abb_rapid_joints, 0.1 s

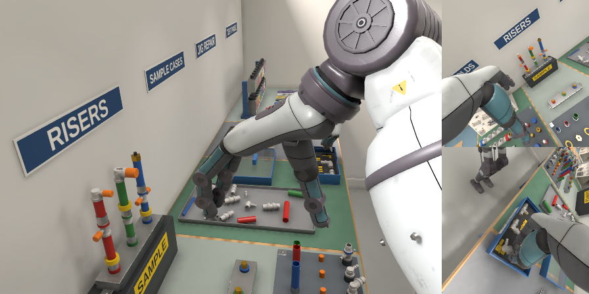R joints 78 91 -63 100 106 -68 -98, 561 -633 77, 28 -33 -90, -8 93 -37, 2, tips 22 41 153, 24 72 155, 9 56 81. L joints 89 70 -20 119 78 -106 35, 584 418 445, 0 0 -100, -100 0 0, 119, tips 22 14 152, 30 -130 154, 6 -130 154. Torso joints 458. Base. Camera 494 798 714, 33 -85 -41, -94 -33 -6
T_ROB_R: MoveAbsJ [78.2,91.5,-62.8,99.5,105.8,-67.6,-98.3], vmax, fine, tool0;
T_ROB_R: g_MoveTo 2.4;
T_ROB_R: Set_thumb [21.9,41.3,153.3];
T_ROB_R: Set_index [24.1,72.5,155.4];
T_ROB_R: Set_middle [8.8,55.6,81.1];
T_ROB_L: MoveAbsJ [89.3,69.7,-19.7,118.6,77.9,-105.7,35.2], vmax, fine, tool0;
T_ROB_L: g_MoveTo 119.0;
T_ROB_L: Set_thumb [21.5,13.7,151.9];
T_ROB_L: Set_index [29.9,-129.7,153.6];
T_ROB_L: Set_middle [5.8,-130.2,154.5];
Set_torso [457.8];
Set_base [0.0,0.0,0.0];

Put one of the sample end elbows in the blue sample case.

T_ROB_R: MoveAbsJ [78.1,91.5,-63.0,99.4,105.9,-67.2,-98.3], vmax, fine, tool0;
T_ROB_R: g_MoveTo 0.0;
T_ROB_R: Set_thumb [21.8,46.2,152.0];
T_ROB_R: Set_index [24.9,67.1,154.0];
T_ROB_R: Set_middle [8.8,55.6,80.8];
Set_base [0.0,-0.1,0.0];
